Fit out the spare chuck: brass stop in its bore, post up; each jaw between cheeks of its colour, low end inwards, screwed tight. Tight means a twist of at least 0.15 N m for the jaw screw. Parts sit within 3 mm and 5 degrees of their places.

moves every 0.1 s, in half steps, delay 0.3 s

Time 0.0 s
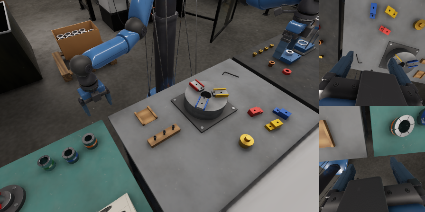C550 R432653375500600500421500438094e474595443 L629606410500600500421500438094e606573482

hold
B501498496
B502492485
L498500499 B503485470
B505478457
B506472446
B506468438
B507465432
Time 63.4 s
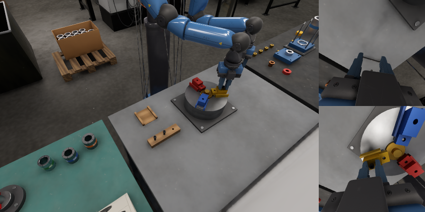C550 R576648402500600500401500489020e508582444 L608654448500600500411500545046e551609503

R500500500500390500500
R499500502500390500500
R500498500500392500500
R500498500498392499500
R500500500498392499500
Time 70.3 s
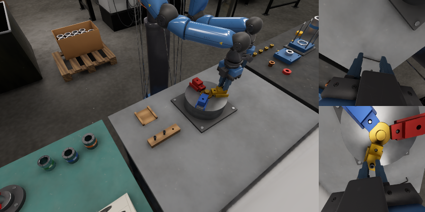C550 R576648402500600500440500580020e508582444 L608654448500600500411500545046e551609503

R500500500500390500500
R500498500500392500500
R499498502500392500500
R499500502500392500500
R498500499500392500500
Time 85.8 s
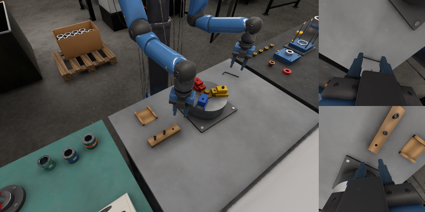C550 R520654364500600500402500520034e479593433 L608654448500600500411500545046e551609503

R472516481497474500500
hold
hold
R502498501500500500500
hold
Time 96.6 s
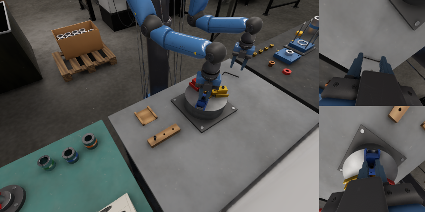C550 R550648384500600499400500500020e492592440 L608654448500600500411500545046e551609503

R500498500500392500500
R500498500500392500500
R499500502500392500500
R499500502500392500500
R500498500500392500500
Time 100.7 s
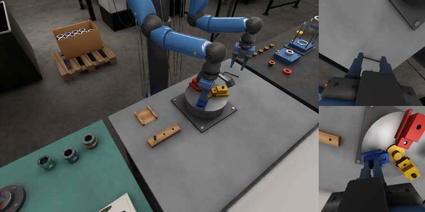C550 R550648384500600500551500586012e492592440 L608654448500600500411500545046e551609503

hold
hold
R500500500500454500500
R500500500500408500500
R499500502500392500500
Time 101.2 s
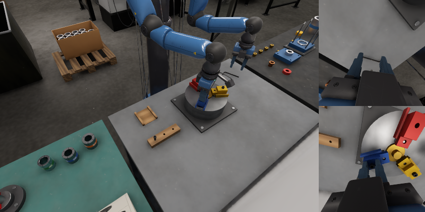C550 R550648385500600500552500586020e492591440 L608654448500600500411500545046e551609503

R499498502500392500500
R500500500500392500500
R500500500500392500500
R500500500500390500500
R500500500500392500500
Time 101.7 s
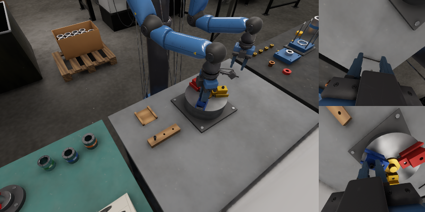C550 R550648385500600500478500598020e492592440 L608654448500600500411500545046e551609503

R500500500500392500500
R500498500500392500500
R499498502500392500500
R499500502500392500500
R498500499500392500500
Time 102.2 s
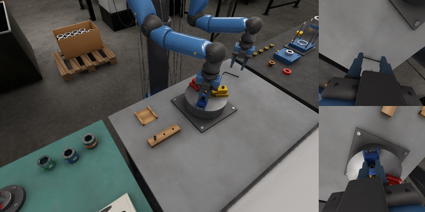C550 R550648384500600500405500530020e492592440 L608654448500600500411500545046e551609503

R498500499500392500500
R500500500500392500500
R500500500499392502500
R500498500499392502500
R502498501500392500500
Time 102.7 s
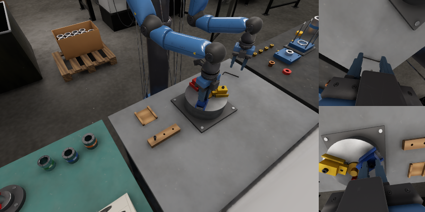C550 R550648384501600500433500426020e492592440 L608654448500600500411500545046e551609503

R500500500500390500500
R500500500500390500500
R500500500500392500500
R500500500500392500500
R500500500500392500500
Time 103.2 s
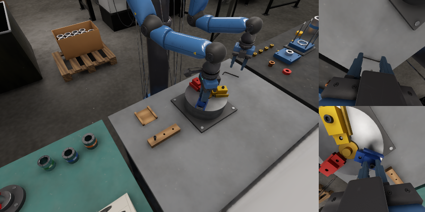C550 R550648384500600500521500402020e492592440 L608654448500600500411500545046e551609503

R500498500500392500500
R499498502500392500500
R499498502500392500500
R500500500500392500500
R500500500500400500500
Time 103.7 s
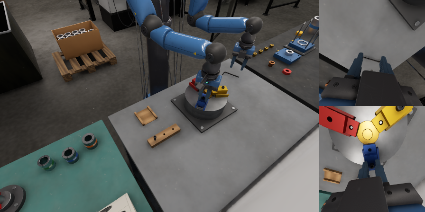C550 R550648384500600500598500479020e492591440 L608654448500600500411500545046e551609503

R500500500500438500500
R500500500500478500500
hold
R500498500498500499480
hold
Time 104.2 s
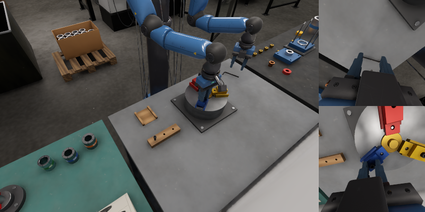C550 R550648384500600500584500554020e492591440 L608654448500600500411500545046e551609503

hold
hold
R499500502502508501500
R499500502502548501500
R499500502500588500500
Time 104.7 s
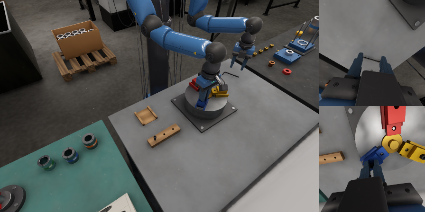C550 R550648384500600500583500556012e492592440 L608654448500600500411500545046e551609503

R499500502500604500500
R499500502500608500500
R499500502500608500500
R499500502500608500500
R499500502500608500500
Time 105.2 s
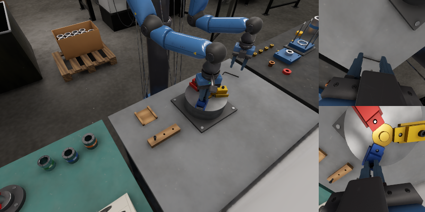C550 R550648384500600500600500503012e492592440 L608654448500600500411500545046e551609503

R500500500500608500500
R500500500500608500500
R500500500500608500500
R499500502500608500500
R499500502500610500500
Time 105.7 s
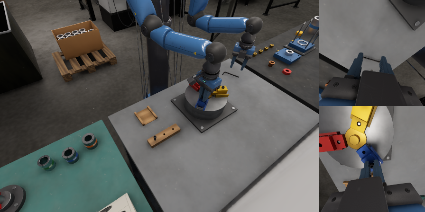C550 R550648384500600500553500415012e492592440 L608654448500600500411500545046e551609503

R499500502500608500500
R500500500500608500500
R500500500500608500500
R500500500500608500500
R500500500500608500500
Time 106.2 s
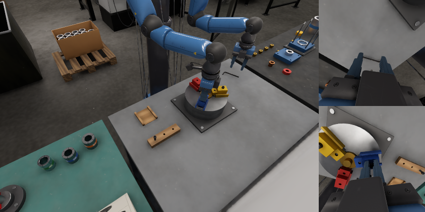C550 R550648384500600500444500417012e492591440 L608654448500600500411500545046e551609503

R499500502500608500500
R499500502500608500500
R499500502500610500500
R500500500500608500500
R500498500500608500500
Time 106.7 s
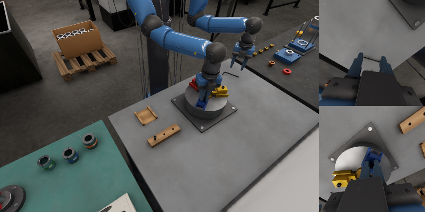C550 R550648384500600500400500495012e492591440 L608654448500600500411500545046e551609503

R500498500500610500500
R500498500500608500500
R499498502500608500500
R499498502500608500500
R499498502500608500500
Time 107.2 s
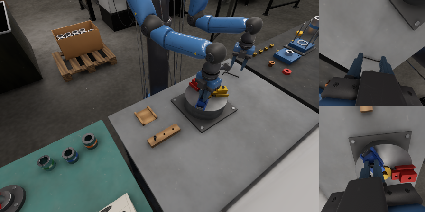C550 R550648384500600500446500584012e492591440 L608654448500600500411500545046e551609503

R499498502499600502510
R499498502499562502508
R499498502500522500500
hold
hold
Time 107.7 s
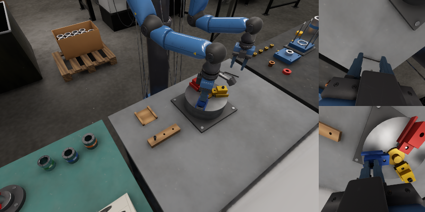C550 R550648384500600500548500588012e492591440 L608654448500600500411500545046e551609503

hold
hold
hold
hold
R500500500500454500500
R500500500500406500500
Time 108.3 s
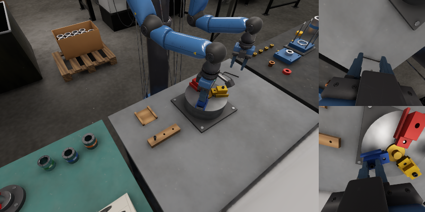C550 R550648385500600500552500585020e492592440 L608654448500600500411500545046e551609503

R500498500500392500500
R500498500500392500500
R500500500500392500500
R500500500500392500500
R500500500500392500500
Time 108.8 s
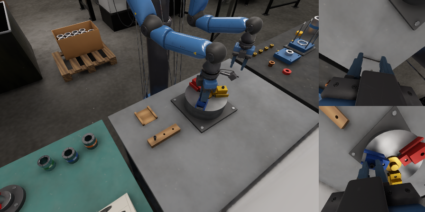C550 R550648384500600500488500599020e492591440 L608654448500600500411500545046e551609503

R500500500500392500500
R499500502500392500500
R499500502502392501500
R500500500502392501500
R501498498500392500500
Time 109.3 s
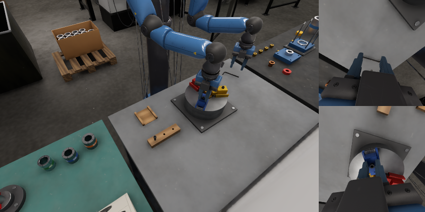C550 R550648384500600500408500540020e492592440 L608654448500600500411500545046e551609503

R500498500500392500500
R500500500500392500500
R500500500500392500500
R498498499500392500500
R498498499500392500500
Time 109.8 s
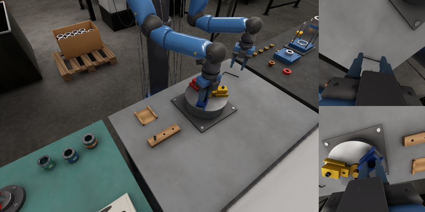C550 R550648384500600500419500441020e492591440 L608654448500600500411500545046e551609503

R499500502500392500500
R499500502500390500500
R500500500500390500500
R500500500500392500500
R500500500500392500500
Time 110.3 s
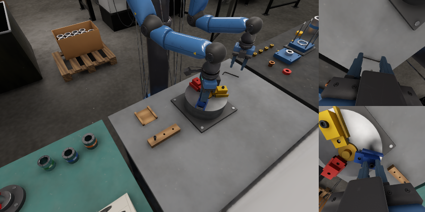C550 R550648384500600500510500401020e492592440 L608654448500600500411500545046e551609503

R500498500500392500500
R500498500500392500500
R500500500500392500500
R500500500500392500500
R500498500500392500500
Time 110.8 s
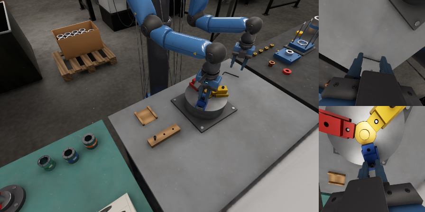C550 R550648384500600500595500469020e492591440 L608654448500600500411500545046e551609503

R500498500500400500500
R500500500500438500500
hold
hold
R499498502500500500480
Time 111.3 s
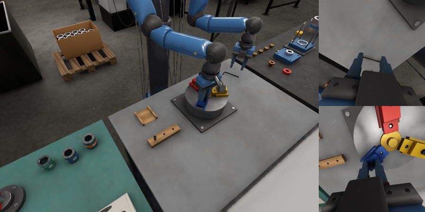C550 R550648384500600500584500554020e492591440 L608654448500600500411500545046e551609503

hold
R500500500
hold
hold
hold
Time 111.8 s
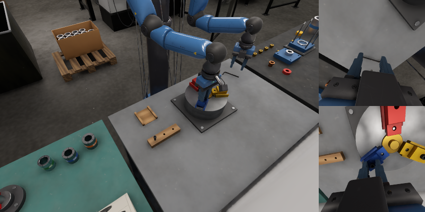C550 R550648384500600500583500555020e492591440 L608654448500600500411500545046e551609503

R500500500498508499500
R500500500498546499500
R500500500500588500500
R500500500500604500500
R500500500500606500500
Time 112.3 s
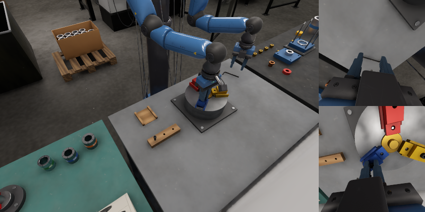C550 R550648384500600500587500549012e492591440 L608654448500600500411500545046e551609503

R498500499500608500500
R498500499500610500500
R498500499500610500500
R498500499500608500500
R498500499500608500500
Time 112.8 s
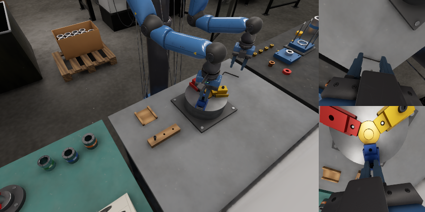C550 R550648384500600500583500444012e492591440 L608654448500600500411500545046e551609503

R498500499500608500500
R498498499500608500500
R498498499500608500500
R498498499500608500500
R497498500500608500500
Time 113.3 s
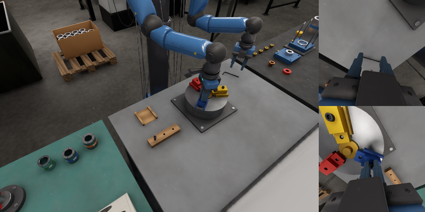C550 R550648384500600500503500400012e492591440 L608654448500600500411500545046e551609503

R497498500500608500500
R499498502500608500500
R499498502500608500500
R499498502500608500500
R499498502500608500500
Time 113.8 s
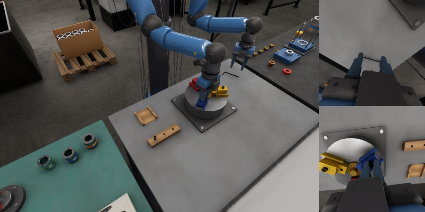C550 R550648384500600500415500447012e492592440 L608654448500600500411500545046e551609503

R499498502500608500500
R499498502500608500500
R499498502500610500500
R499498502500610500500
R500498500500608500500
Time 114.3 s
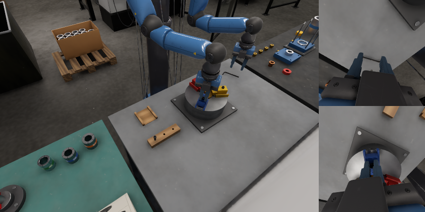C550 R550648384500600500416500555012e492592440 L608654448500600500411500545046e551609503

R500498500500608500500
R500498500500608500500
R500498500500608500500
R500498500500600500510
R500498500500562500509
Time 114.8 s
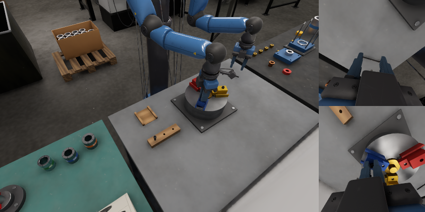C550 R550648384500600500496500600012e492592440 L608654448500600500411500545046e551609503

hold
R500498500500504500500
hold
hold
hold
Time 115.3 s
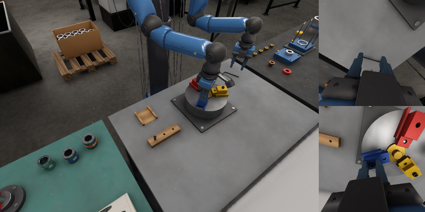C550 R550648384500600500552500585022e492591440 L608654448500600500411500545046e551609503

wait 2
R499500502500452500500
R499500502500406500500
R500498500500394500500
R500498500500392500500
R500500500500392500500
R500500500500392500500
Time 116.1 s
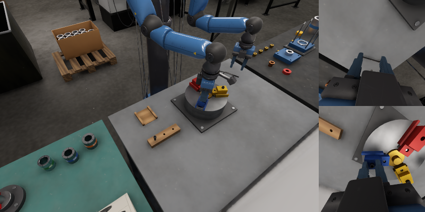C550 R550648384500600500519500598021e492592440 L608654448500600500411500545046e551609503

R500500500500392500500
R500500500500392500500
R499500502502392501500
R499498502500390500500
R500498500500390500500
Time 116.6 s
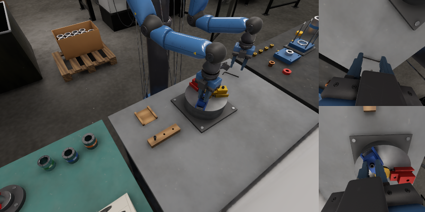C550 R550648384500600500419500558021e492592440 L608654448500600500411500545046e551609503

R498500499500392500500
R500500500500392500500
R500500500500392500500
R500500500500392500500
R500498500500392500500
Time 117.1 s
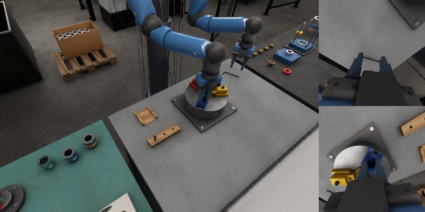C550 R550648384500600500405500468021e492592440 L608654448500600500411500545046e551609503

R500498500500392500500
R500500500500392500500
R499500502500392500500
R499498502500392500500
R500500500500392500500
